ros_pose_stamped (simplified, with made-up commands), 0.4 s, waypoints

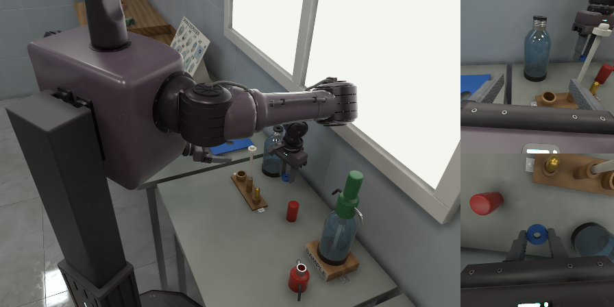R 516 -226 100, 0 0 -100, 31 95 0, 35. L 483 14 125, 70 -68 -21, -69 -72 0, 110. Base. Camera -394 -595 927, 66 44 -61, 57 -82 2
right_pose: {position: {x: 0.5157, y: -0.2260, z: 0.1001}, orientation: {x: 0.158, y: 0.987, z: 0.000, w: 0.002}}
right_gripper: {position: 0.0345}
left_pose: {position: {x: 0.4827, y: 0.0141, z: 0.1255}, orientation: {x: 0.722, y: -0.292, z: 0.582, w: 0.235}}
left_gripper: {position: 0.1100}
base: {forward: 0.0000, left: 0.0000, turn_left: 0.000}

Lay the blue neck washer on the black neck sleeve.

right_pose: {position: {x: 0.5318, y: -0.1760, z: 0.1825}, orientation: {x: 0.162, y: 0.987, z: -0.002, w: -0.001}}
right_gripper: {position: 0.0226}
left_pose: {position: {x: 0.4827, y: 0.0143, z: 0.1252}, orientation: {x: 0.723, y: -0.287, z: 0.582, w: 0.238}}
base: {forward: 0.0004, left: 0.0000, turn_left: 0.001}
